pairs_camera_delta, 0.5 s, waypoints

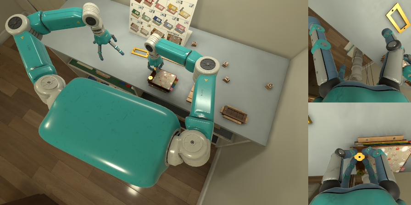R 12 -210 923, 7 35 93, 24 90 -36, 19, tips 0 -16 123, 16 0 123, 0 17 124, -17 0 123. L -253 -298 836, 7 34 94, 46 -84 28, 124, tips 0 69 123, 94 0 110, 0 -69 123, -96 0 108. Base. Camera 845, -6 -34 -94

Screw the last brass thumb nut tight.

R: position x=+0 y=+0 z=-1 rotation rx=+4.2 ry=+23.0 rz=+61.3 grip=-15 thumb thumb_x=+0 thumb_y=+7 thumb_z=-3 index index_x=-10 index_y=+0 index_z=-5 middle middle_x=+0 middle_y=-12 middle_z=-5 ring ring_x=+11 ring_y=+0 ring_z=-4 | L: position x=+0 y=+0 z=+0 grip=-1 thumb thumb_x=+0 thumb_y=+0 thumb_z=+0 index index_x=+2 index_y=+0 index_z=-2 middle middle_x=+0 middle_y=+0 middle_z=+0 ring ring_x=+0 ring_y=+0 ring_z=+0 | base forward=+0 left=+0 turn_left=+0.0
